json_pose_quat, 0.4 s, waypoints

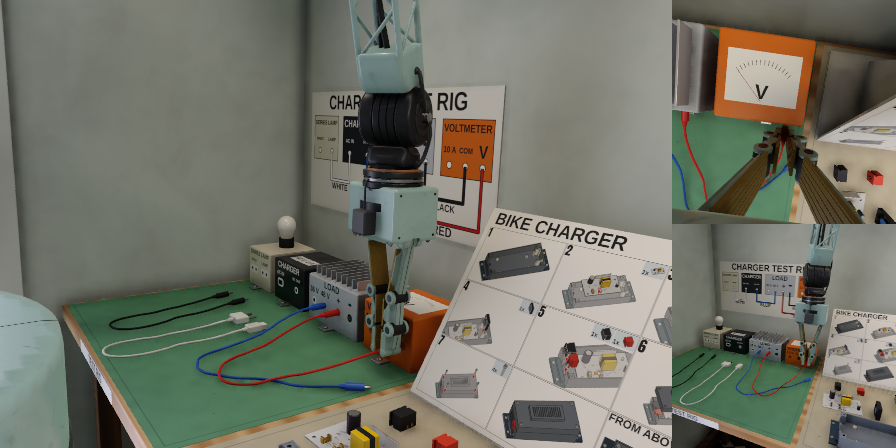R 338 -646 59, 0 1 -100, -100 0 0, 10. Camera -359 -100 398, 83 -53 -18, -54 -84 2
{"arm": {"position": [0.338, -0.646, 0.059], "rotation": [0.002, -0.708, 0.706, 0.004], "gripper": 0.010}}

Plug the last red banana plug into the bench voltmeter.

{"arm": {"position": [0.339, -0.661, 0.059], "rotation": [0.000, -0.708, 0.706, 0.000], "gripper": 0.000}}
